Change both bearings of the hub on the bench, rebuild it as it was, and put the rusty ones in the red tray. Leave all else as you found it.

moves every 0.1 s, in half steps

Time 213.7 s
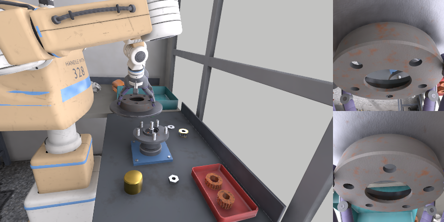C522 R473566423496593537401500489126t500425645i500576645e494488348 L471566440504593463599500511126t500574646i500422644e443487512

R540468436504490501500 L540468403496492499500
R541472434504490501500 L542472400496492499500
R539474434504492499500e503490416 L542474400497492497500
R538474437504492499500 L538474403497492497500
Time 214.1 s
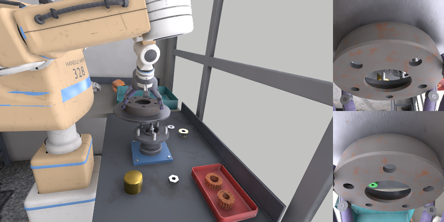C522 R482563407493593537401499483126t500425645i500576645e496488330 L480564424506593463599501517126t500574646i500422644e453485498

R536472439504490499500 L539472405495492497500
R536474444504490499500 L538474410495492497500
R530476454504492499500 L533476420497492497500
R522478467504494499500 L526476432497494497500
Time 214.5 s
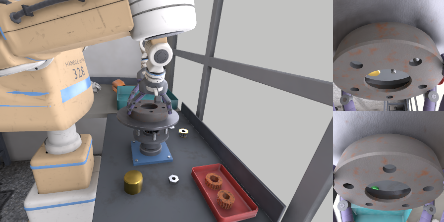C522 R490562393491592537403499478126t500425645i500576645e495488313 L487562409508593464597500523126t500574646i500422644e458485484

R513478480 L520476446495496497500e506486450
R506478492502496499500 L514478461e504490463
R500480506 L509480472
R496482514
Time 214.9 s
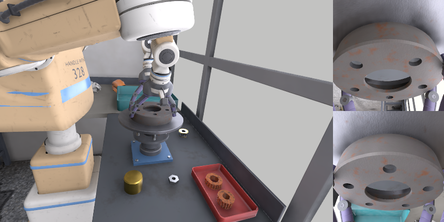C522 R493561387490593536403499476126t500425645i500576645e493488308 L490562403509593463597501524126t500574646i500422644e459484477

L502480485
hold
R492484517 L502482485498498499500
R493492519506498498500 L502490485
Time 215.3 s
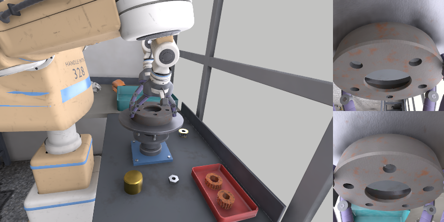C522 R494561387490593536403499476126t500425645i500576645e493488308 L490562403509593463597501525126t500574646i500422644e460484477

R493504519 L502500485499498496500
R493518519506498498500 L502516487
R493528519505498496500 L502528487499498496500
R493532519 L502532487
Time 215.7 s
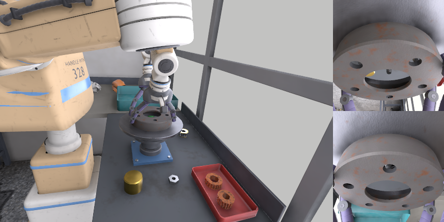C522 R494566387490592537403500475126t500425645i500576645e494493308 L490567403509593464597500525126t500574646i500422644e461488476

R493530519 L500528485
R493522519 L502518485
R493514519e505510511 L502512485
R493508519e505504509 L502508485
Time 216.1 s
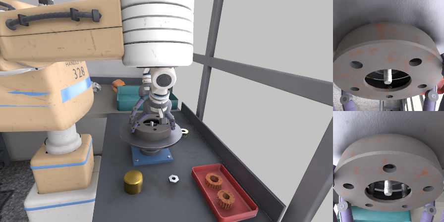C522 R494576387491592537403501475126t500425645i500576645e495498309 L490575404510593465597499525126t500574646i500422644e462493476

R492506517 L500508485
R493506519 L502506485
R493508519 L502506485
R493508519 L502506485
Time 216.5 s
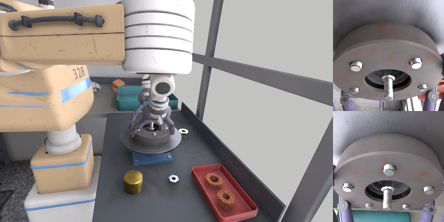C522 R494581387491592537403501475126t500425645i500576645e496500309 L490581404510593465597499525126t500574646i500422644e463496476

R493506519 L502506485
R493506519 L502506485
R495502518 L502502485
R494496516 L502494485
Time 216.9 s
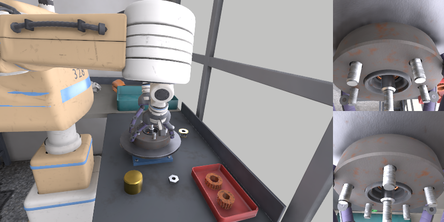C522 R494585387491592538403501475126t500426645i500576645e496503309 L490585404510593465597499526126t500574646i500422644e463499475

hold
hold
Rt500524506i500463508 Lt500477506i500537509
R494494516t500499500i500500501 L502492487t500501500i500500501
R495494506t500499500i500500501 L499492496
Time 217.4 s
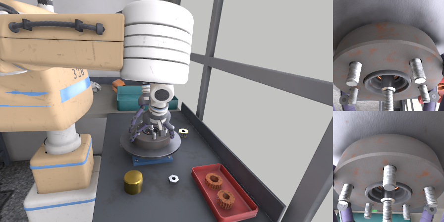C522 R494585387491592538403501475126t500424645i500578645e496503309 L490585404510593465597499526126t500575646i500420644e463499475

R500494494i500499501 L494492508i500501501
R504492478 L492492523
R504486472 L490486530
R502466479500500500500t500499500i500497501 L492464523i500503501
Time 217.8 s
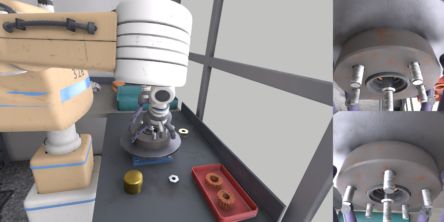C522 R495584385491592539403501475126t500424645i500578645e495503305 L489584406511593464597499526126t500575646i500420644e462499480

R501444489t500500501 L494442514i500503501
R499426496498500501500t500501501i500497501 L496428507498500501500i500504502e488452510
R498424499496500501500 L497426503497500503500
R498438499 L498438499i500503501
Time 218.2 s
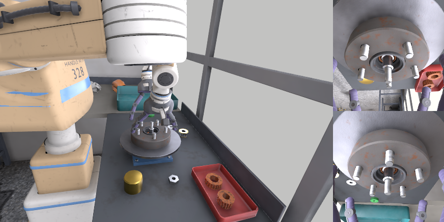C522 R495571382491592538403501475126t500425646i500575646e493495303 L489571408511592463597499526126t500575646i500424646e460490483

R498456499t500501500 L496456495
R498476499 L497478497
hold
hold
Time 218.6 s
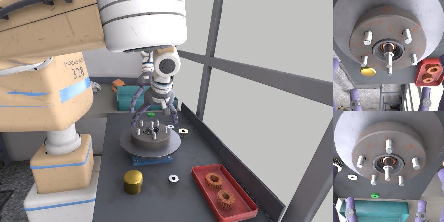C522 R495566382490592538403500475126t500426646i500575646e492492302 L488566408510592463597500526126t500575646i500426646e459487482

R496498501
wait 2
R497498503 L497498503
R495498504 L495498504
hold
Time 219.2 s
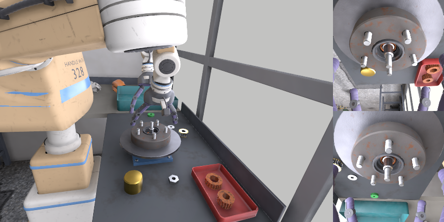C522 R495566382490592538403500475126t500426646i500575646e492492303 L488566408510592463597500526126t500575646i500426646e459487483

hold
hold
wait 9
R502496501498494501500t500505500i500493500 L505498511500498500500t500494500i500507500
R509498502496488499500t500512500i500487500e504488515 L513500523502494499500t500488500i500513500
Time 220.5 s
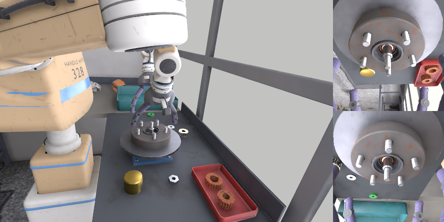C522 R495566382489592537404500472126t500428647i500571647e492492303 L489566409510592463596500527125t500571646i500430647e459487483

R511498501492474494500i500488500 L521502538502490501500t500488500i500512500
R511498501489462491500t500510500i500489500 L527504544504486501500t500490500i500512500
R513498500486458489500t500507500i500488500 L531508547504486501500t500493500i500512500
R515500500486456489500t500506500i500488500 L531512547504486501500t500495500i500512500
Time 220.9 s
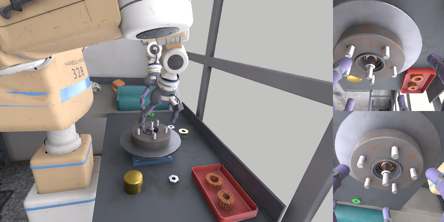C522 R498566381486596526415502448097t500442647i500555647e494488310 L496568418513593466593500536096t500558647i500445647e458487486

R518500499484450488500t500505500i500488500 L529514544505486503500t500495500i500512500
R521500500482442487500t500506499i500488500 L527516542505486503500t500494500i500512496
R523502500483438484500t500507499i500488500 L534524551507482502500t500492499i500512491
R525504499484436482500t500508500i500488500 L544536564507476502500t500492500i500508493
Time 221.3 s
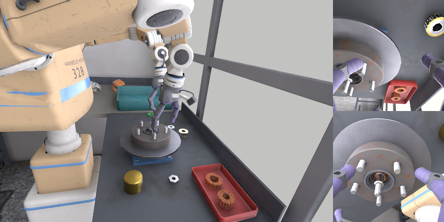C522 R503567381487599511439501421078t500448646i500543647e494483323 L502572426514595471590501545076t500552646i500459643e458490488

R522506498488442481500t500508500i500488500 L547546569507474504500t500491498i500505493
R520508496490446480500t500509500i500489500 L547550569507474504500t500492495i500503495
R514506498494458485500t500508500i500495500e493484527 L549550569507474504500t500492492
R508502498495472491500t500509500i500496500e495488518 L549550569507474504500
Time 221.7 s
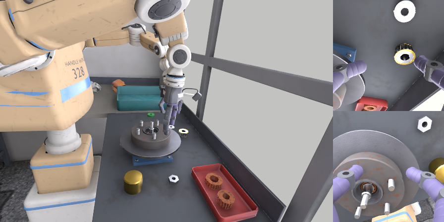C522 R508569380498600501475500403055t500459646i500531647e493480331 L514583443515597479578502562058t500540640i500465635e460496487

R504500499498484494500t500512500 L547550568509474504500t500495494
Rt500503500i500493499 L543546562509476504500t500496495
Rt500512498i500478494 L532532545507484502500t500495500i500506498
Rt500504499i500495499 L522522531504488501500t500502503i500499500
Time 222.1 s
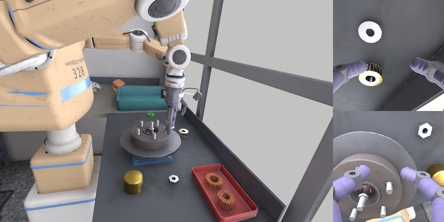C522 R509569380500600500480500402032t500470645i500519644e493479332 L522592454514598486569501573051t500535636i500468634e462503482

Rt500503500i500505501 L508508514t500500499i500499500
Ri500512503 L502500506
hold
hold
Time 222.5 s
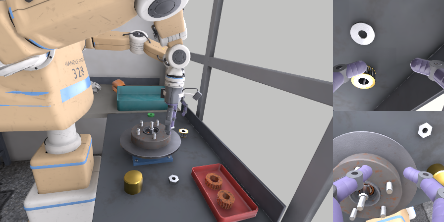C522 R508569380500600500479500402041t500470646i500528647e493479332 L524593456515598487567500574053t500535634i500465634e463505480

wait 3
L494498500
hold
L496496499
hold
hold
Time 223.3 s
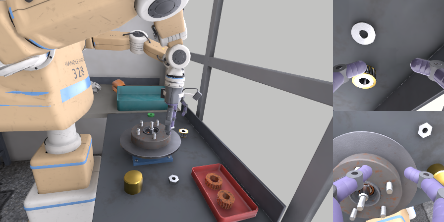C522 R508569380500600500479500402042t500470646i500528647e493479332 L523593455515598487567500574053t500535634i500465634e463505480

B500496500
B500483500
B500467500
B500456499
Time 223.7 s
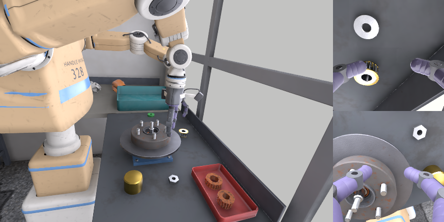C522 R510569375500600500479499402042t500470646i500528647e495479325 L525593450515598486567500574053t500535634i500465634e464505474

B500453499
B500462499
B500478500
hold
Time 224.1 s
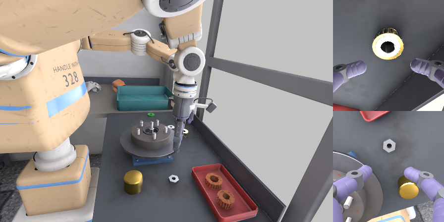C522 R514570357499600501479501402042t500470646i500528647e498479310 L529593433515598487568499574053t500535634i500465634e468505459

hold
hold
hold
hold
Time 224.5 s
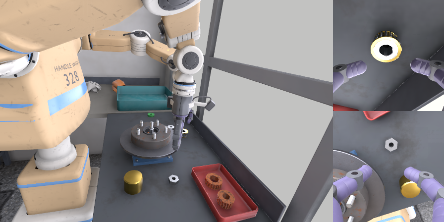C522 R514569359500600500479500402042t500470646i500528647e498479310 L529593434515598487567500574053t500535634i500465634e468505459

hold
hold
R496500501 L496498501500498500500
R498512499 L498508499500490500500
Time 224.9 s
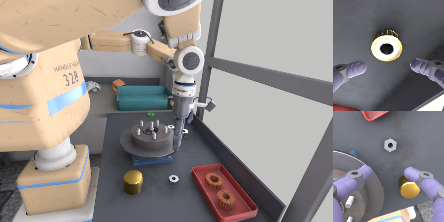C522 R514569359500600500479500402042t500470646i500528647e498479310 L529593434515598487567500574053t500535634i500465634e468505459

R498530499 L498520494500482500500
R499556496500502500500 L498534494500480500500
R499576498500504500500 L499540496500486500500
R497590497 L498540499500492500500
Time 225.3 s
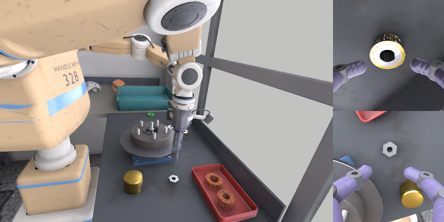C522 R514580358499600500478500402042t500470646i500528647e501486311 L529600433516598489558500581053t500535634i500465634e469510456

R497592497499504498500 L496532499
R497582497 L496516499
R498570499501502498500
R498554499 L496496501
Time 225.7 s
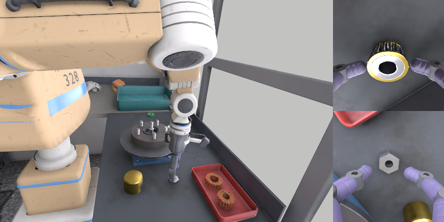C522 R514598358499600500476499403042t500470646i500528647e503498314 L530605433516598489557500582053t500535634i500465634e469513455

R498538499
R498518499
hold
hold
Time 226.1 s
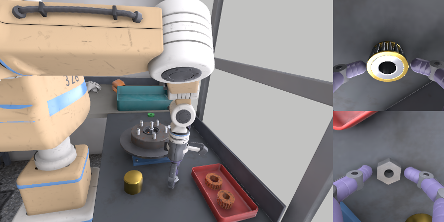C522 R514604357500600500476500403042t500470646i500528647e504502314 L530605433516598489557500582053t500535634i500465634e469513455

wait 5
Lt500495496i500505496
L498496499
hold
L494498502i500499500
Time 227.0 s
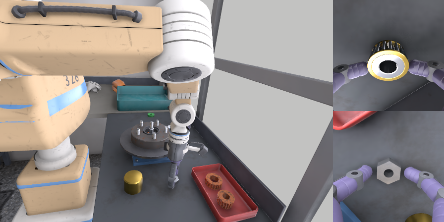C522 R514604357500600500476500403042t500470646i500528647e504502314 L530604433516598489557500582045t500531631i500469631e469513454

Li500498501
Lt500502502i500503499
Lt500499502i500509497
Lt500495500i500514495
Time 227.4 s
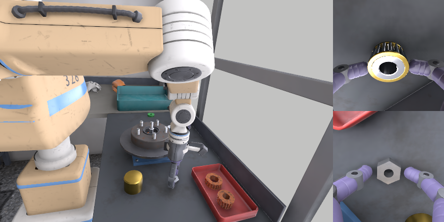C522 R514604357500600500476500403042t500470646i500528647e504502314 L530605433516598489557500582044t500532632i500471631e469513455

Lt500493498i500513495
Lt500493497i500512496
L496492499t500492494
L496484499t500492495
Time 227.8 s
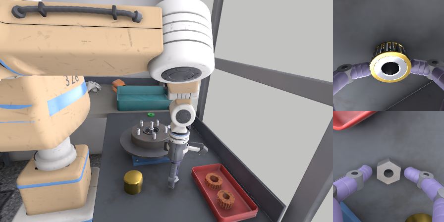C522 R514604357500600500476500403042t500470646i500528647e504502314 L530605433516598489557500582041t500531632i500474630e469513455

L494470500
R498496499 L491460496499502498500
L482446487500508500500
L470434475500518500500
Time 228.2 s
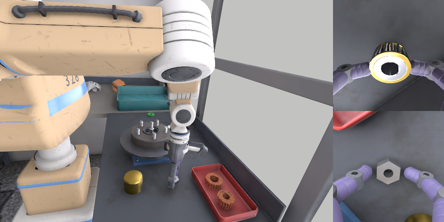C522 R514603357500600500476500403042t500470646i500528647e504502314 L528597432517598488559500581041t500531630i500474630e468508458

L458426462500526500500
L450424456500530500500
L451430454501528502500
L454438457501526502500
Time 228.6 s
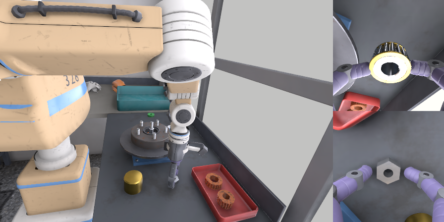C522 R514603357500600500476500403042t500470646i500528647e504502314 L520583424515598486573499568041t500531630i500474630e467497463

L463452465499522502500
L469462472498518501500
R498498501 L463462465500520500500
L449458453500524500500e495466489
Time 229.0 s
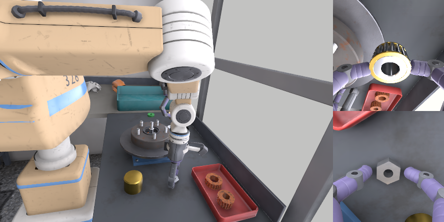C522 R514604357500600500476500403042t500470646i500528647e504502314 L513575417512598484582499557041t500531630i500474630e465491463

L436462439501530502500
L428468431501532502500
L428476431501532502500
L435482436498530501500
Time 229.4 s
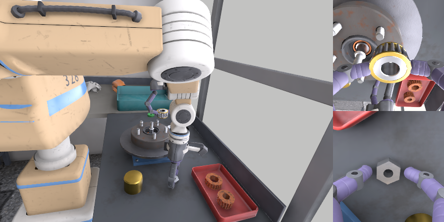C522 R514604357500600500476500403042t500470646i500528647e504502314 L499568403508598482593499538041t500531630i500474630e465485460

L449488453498522501500
L463490467498516501500
L481492485
hold
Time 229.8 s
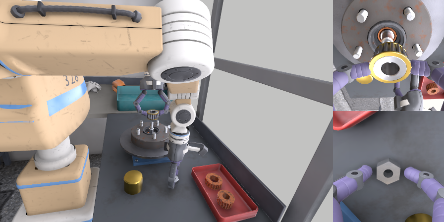C522 R514604357500600500476500403042t500470646i500528647e504502314 L492567396506598481596499526041t500530630i500474630e465484457

hold
L498496501
hold
hold
